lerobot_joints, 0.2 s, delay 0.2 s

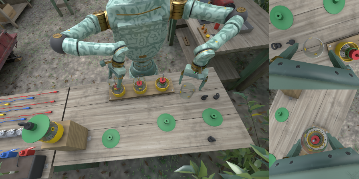R joints 116 36 -107 128 123 -124 8, 432 -201 974, 26 -39 -88, -82 -57 0, 82. L joints 100 59 -95 115 106 -85 -128, 502 246 931, 23 -13 -96, -50 -87 0, 104. Torso joints 278. Base. Camera 870 -33 1581, -51 -7 -86, 8 99 -12
{"right_j1.pos": 115.7, "right_j2.pos": 35.8, "right_j3.pos": -106.5, "right_j4.pos": 127.5, "right_j5.pos": 123.2, "right_j6.pos": -123.8, "right_j7.pos": 8.1, "right_grip.pos": 75, "left_j1.pos": 100.3, "left_j2.pos": 58.9, "left_j3.pos": -95.1, "left_j4.pos": 114.7, "left_j5.pos": 105.8, "left_j6.pos": -85.3, "left_j7.pos": -127.9, "left_grip.pos": 94, "t1.pos": 278.4, "forward.pos": 0.0, "left.pos": 0.0, "turn_left.pos": 0.0}

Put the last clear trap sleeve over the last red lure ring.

{"right_j1.pos": 114.8, "right_j2.pos": 35.8, "right_j3.pos": -106.7, "right_j4.pos": 127.4, "right_j5.pos": 122.1, "right_j6.pos": -123.5, "right_j7.pos": 8.0, "right_grip.pos": 73, "left_j1.pos": 100.2, "left_j2.pos": 58.9, "left_j3.pos": -95.1, "left_j4.pos": 114.6, "left_j5.pos": 105.7, "left_j6.pos": -85.2, "left_j7.pos": -127.9, "left_grip.pos": 94, "t1.pos": 278.5, "forward.pos": 0.2, "left.pos": 0.0, "turn_left.pos": 0.0}
